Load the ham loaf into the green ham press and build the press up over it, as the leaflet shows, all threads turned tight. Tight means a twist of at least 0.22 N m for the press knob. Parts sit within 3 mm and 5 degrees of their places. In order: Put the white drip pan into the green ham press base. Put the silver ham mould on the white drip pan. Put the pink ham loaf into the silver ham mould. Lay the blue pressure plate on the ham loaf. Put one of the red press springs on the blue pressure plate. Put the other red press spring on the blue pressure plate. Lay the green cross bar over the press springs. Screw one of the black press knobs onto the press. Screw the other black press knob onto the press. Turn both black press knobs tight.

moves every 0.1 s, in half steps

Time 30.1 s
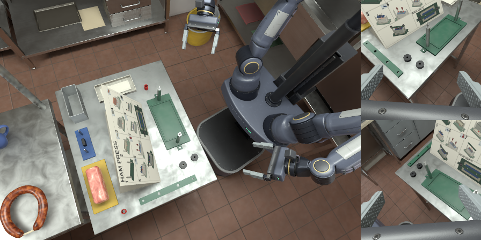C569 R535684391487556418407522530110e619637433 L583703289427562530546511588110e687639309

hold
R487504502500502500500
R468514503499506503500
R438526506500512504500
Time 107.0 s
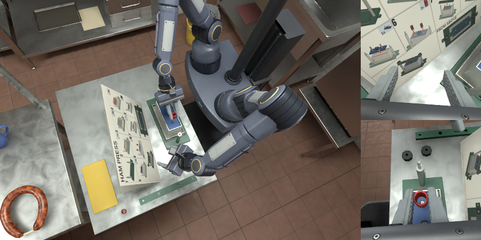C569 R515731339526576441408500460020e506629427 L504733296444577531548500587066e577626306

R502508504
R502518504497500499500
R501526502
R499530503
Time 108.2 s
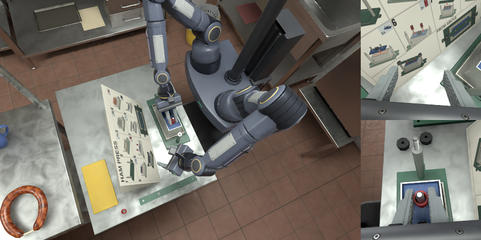C569 R515748339526576440408500461020e490643423 L504733296444577531548500587066e577626306

hold
hold
R503498501500500500512 L487512497
L473526487
R501500502 L467540461
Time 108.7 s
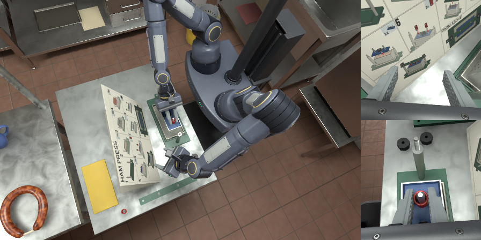C569 R515748339526576440408500461020e490643423 L500736294444577531549500587066e573628304

L470544432500500500482
L480540407
R501494502 L489530389500498500500
R501476502 L486522379498490501500
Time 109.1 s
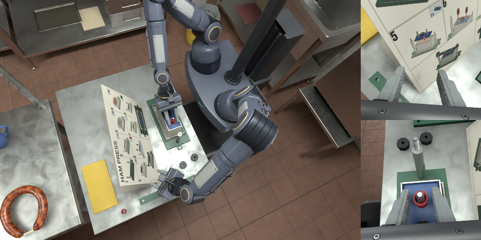C569 R515747339526576440408500461032e490643423 L495745272444577531548500588048e563639294

R500456504 L477514384498480501500
R497440508 L458510389500474500500
R491436518500502500500 L435510403500470500500
R475444548500504500500e543458559 L409516425498470501500
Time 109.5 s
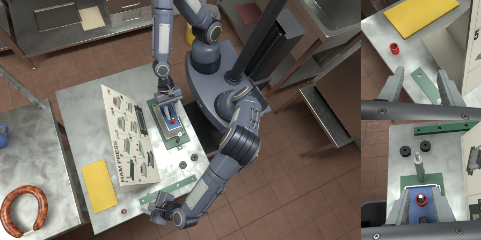C569 R514735341525576440408500461032e500633427 L485748249439577520530499595048e555650287

R458458581500506500500 L394522450498470501500
R445474604500508500500 L394530472498474501500
R444488611500508500500 L410536485498478501500
R443498618502510499500 L436534492
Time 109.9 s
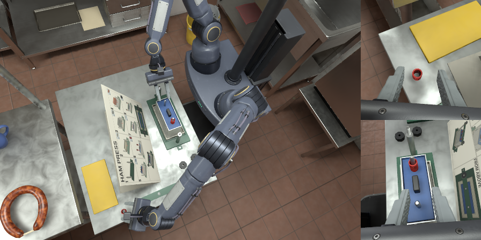C569 R502730363521576438406500467032e508627446 L464756242437577509514500599048e542662286

R444502620502510499500 L459526498499494503500
R443506618501510502500 L482512500
R442508621501510502500
R447510609502508499500
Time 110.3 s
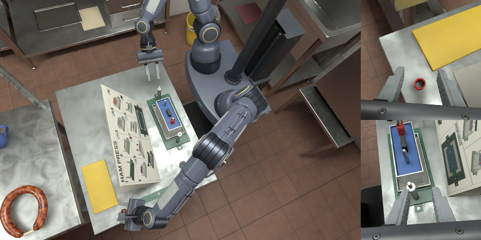C569 R489731389516576437403500475032e515626458 L460758242436576508513500599048e539667286

R453510598502506499500
R466508575
R477504552501502502500 L501498502
R488502526
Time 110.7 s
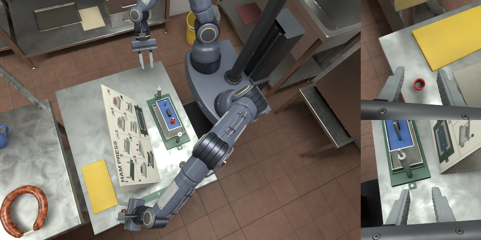C569 R482732403515576437403500477032e517626462 L460758242436576508513500599048e539667286

hold
hold
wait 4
R502500499
hold
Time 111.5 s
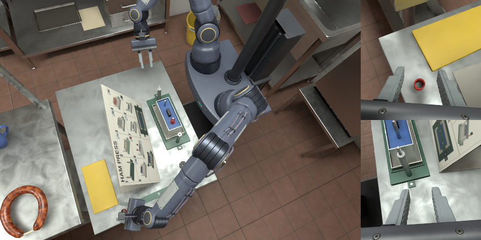C569 R482733403515577437403500477032e517626462 L460758242436576508513500599048e539667286

hold
R503498501
L501500502
L503516501
L505534502500500500485
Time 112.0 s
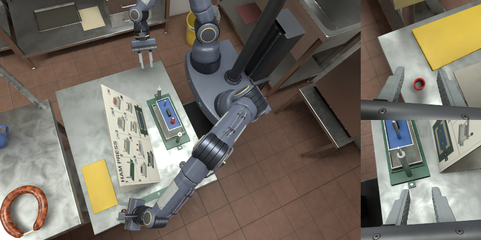C569 R482733403515577437403500477032e517626462 L460761242436576508513500599048e539668286

L505548502
L503550501
L503542501
L503528501
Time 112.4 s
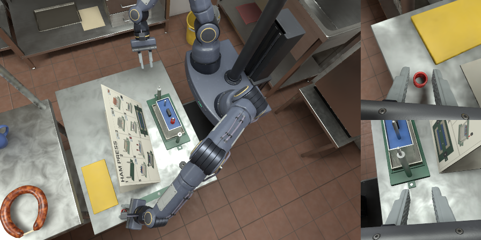C569 R482733403515577437403500477032e517626462 L461771242436576508513500599033e538675283

L503514501
hold
hold
L501498502499500498483
hold
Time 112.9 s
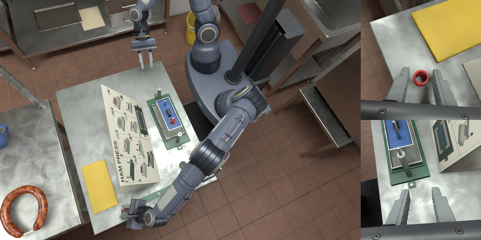C569 R482733403515577437403500477032e517626462 L461772242436577508512500599033e537676283

L501498502500500500500
hold
hold
hold
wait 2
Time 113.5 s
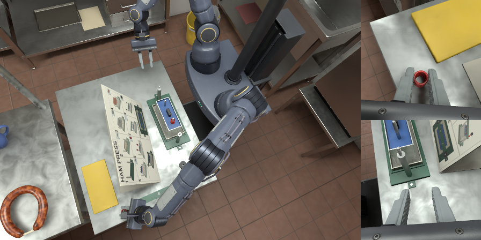C569 R482733403515577437403500477032e517626462 L461772242436577508512500599020e537676283

L503482501
L508462503
L527442504
L551430508500502500500
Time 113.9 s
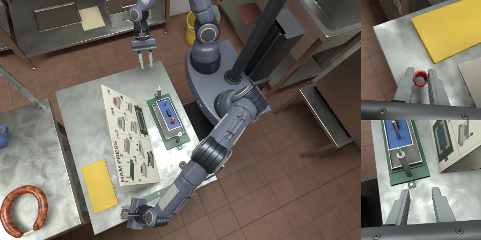C569 R482733403515577437403500477032e517626462 L463765243436577508512500599020e540670284

L578428521500508500500
L595430537500516500500e559414515
L601436559502522499500
L595444578502526499500
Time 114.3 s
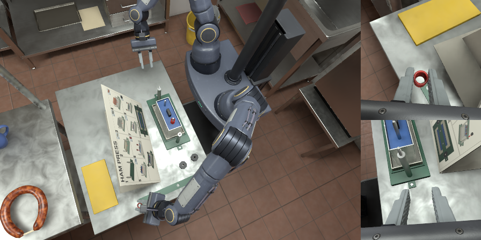C569 R482733403515577437403500477032e517626462 L482751250437577514522500598020e553651287

L581452594502528499500
L571456605500530500500
L559462618500532500500
L551464624502534499500
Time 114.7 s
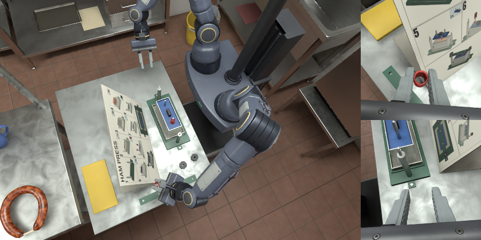C569 R482733403515577437403500477032e517626462 L497741272441577526542501591020e565637295

L541468627502534499500
L533470629502534499500
L526472632500534500500
L521474635500534500500
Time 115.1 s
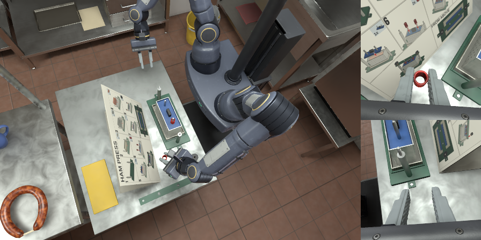C569 R482733403515577437403500477032e517626462 L504735299450577540562500578020e574628303

L515478636500532500500
L510480631502532499500
L506482631502532499500
L503482631500530500500
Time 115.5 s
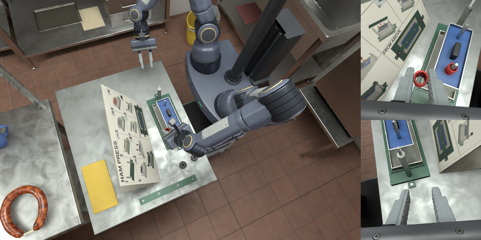C569 R482733403515577437403500477032e517626462 L506731328461577551579500561020e576624310

L498484631500528500500
L497486631500526500500
L496494616502522499500
L494500599503518501500
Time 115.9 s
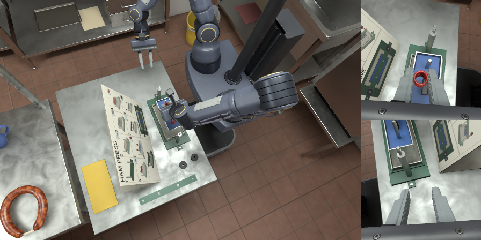C569 R482733403515577437403500477032e517626462 L505728355472577557589500545020e572623315

L495508565501512502500
L498514537
L502512513
L503504501500500500500
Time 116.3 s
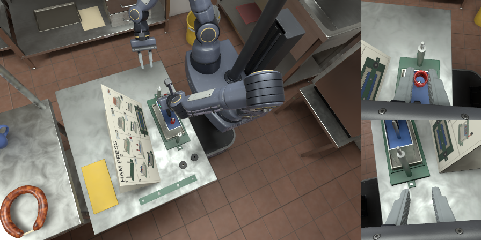C569 R482733403515577437403500477032e517626462 L504731365474577559592500540020e566624316

hold
hold
L502508499
L502518499
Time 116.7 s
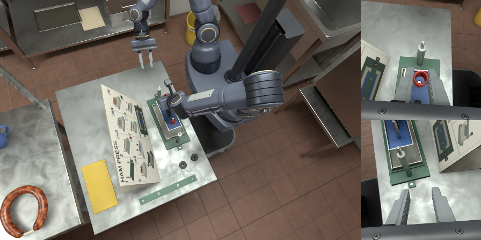C569 R482733403515577437403500477032e517626462 L504732365475577559592500540020e565625316

L504526500
L503530501
L503534501
L502534499
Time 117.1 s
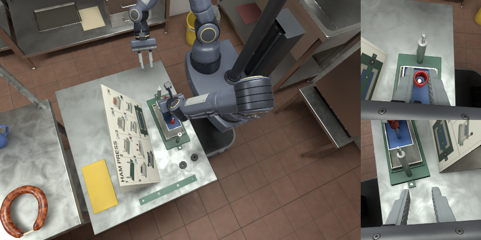C569 R482733403515577437403500477032e517626462 L504738365475577559592500540020e559628313

L502534499501500502500
L502534499
L502532499
L502524499
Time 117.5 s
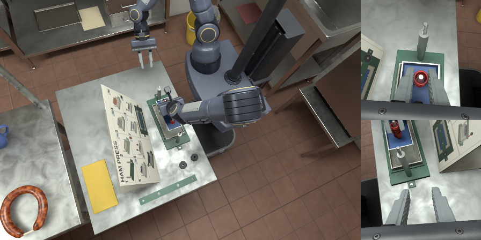C569 R482733403515577437403500477032e517626462 L504746365474576559592500540020e553634308

L504514500
hold
hold
L502498499
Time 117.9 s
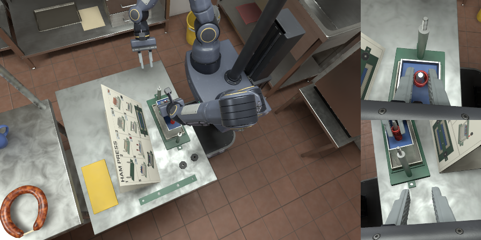C569 R482733403515577437403500477032e517626462 L504748365474577559592500540020e551635306

L502498499500500500512
hold
hold
hold
hold
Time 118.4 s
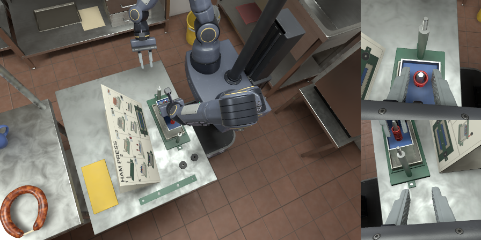C569 R482733403515577437403500477032e517626462 L504748365474577559592500540032e552635307

hold
L502496499
L503478501
L503458501
L503442496500496500500
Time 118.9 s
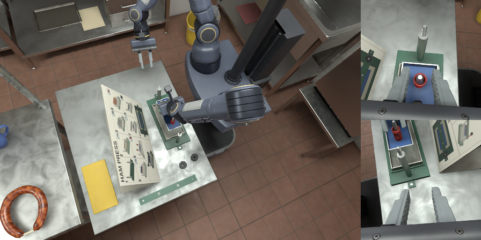C569 R482733403515577437403500477032e517626462 L504742365474577559592500540032e555632310

L504434485500492500500
L507444452500480500500
L511462419500468500511
L511480392500458500500
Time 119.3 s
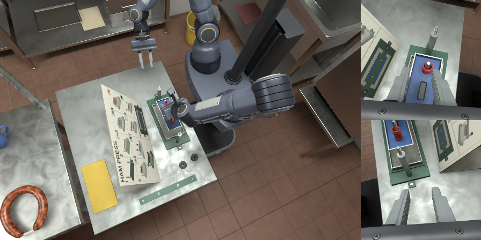C569 R482733403515576437403500477032e517626462 L506731352464577553583500556032e571624313

L509494379500452500500
L508506377500448500500
L508512382500446500500
L509520379500444500500
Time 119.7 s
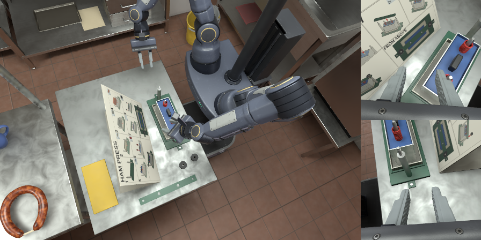C569 R482733403515577437403500477032e517626462 L507733326446576536555500583043e582623311

L509522379499444498500
L509526379499444498500
L507528385498446501500
L509532384498446501500
